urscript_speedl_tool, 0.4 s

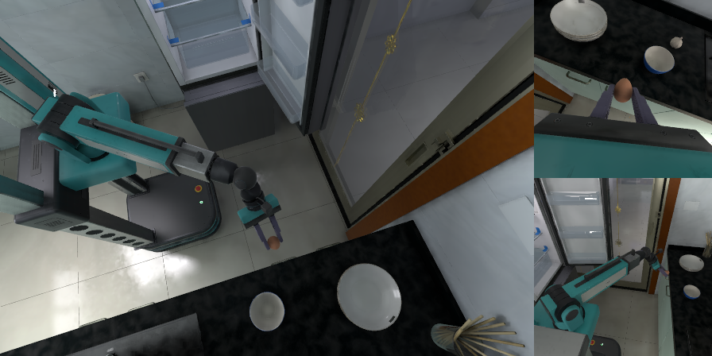R -27 916 127, 29 76 -59, -87 -5 -49, 40. Camera 1875, -5 93 37, 100 5 0

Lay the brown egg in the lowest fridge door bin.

speedl(in_tool([-0.153, -0.146, -0.116, 0.29, 0.06, -0.38]), a=5)
rq_move(180)
